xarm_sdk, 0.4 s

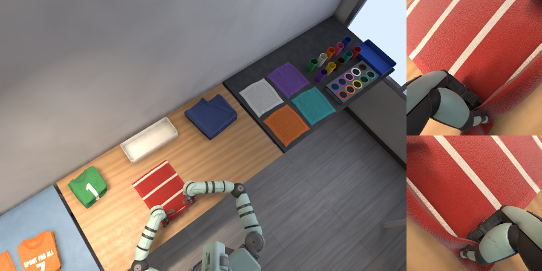R 575 -102 816, -59 0 -81, 80 10 -59, 0, tips 13 27 105, 18 41 105, 3 39 105. L 573 83 818, -59 -2 -81, -81 8 59, 1, tips 13 -27 105, 18 -41 105, 3 -39 105. Base. Camera 318 119 2662, 28 -28 -92, -61 -79 5
right.set_servo_cartesian([575.3, -102.4, 815.9, -143.8, -3.4, 94.4])
right.set_gripper_position(0)
right.move_thumb(13.0, 27.4, 105.4)
right.move_index(18.2, 40.9, 105.1)
right.move_middle(3.2, 39.1, 104.6)
left.set_servo_cartesian([573.1, 83.0, 818.3, 144.1, -3.7, -92.7])
left.set_gripper_position(7)
left.move_thumb(12.6, -26.8, 105.2)
left.move_index(18.0, -40.6, 105.0)
left.move_middle(3.2, -39.5, 105.0)
base.move(0.0, 0.0, 0.0)

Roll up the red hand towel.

right.set_servo_cartesian([581.2, -101.3, 812.2, -138.4, -3.9, 95.1])
right.move_thumb(18.0, 68.3, 82.3)
right.move_index(14.3, 16.7, 91.0)
right.move_middle(5.0, 28.3, 97.9)
left.set_servo_cartesian([575.7, 83.3, 813.9, 138.7, -3.9, -91.6])
left.set_gripper_position(0)
left.move_thumb(18.0, -66.2, 83.5)
left.move_index(14.1, -15.5, 89.3)
left.move_middle(4.4, -28.5, 97.5)
base.move(0.1, 0.0, 0.0)
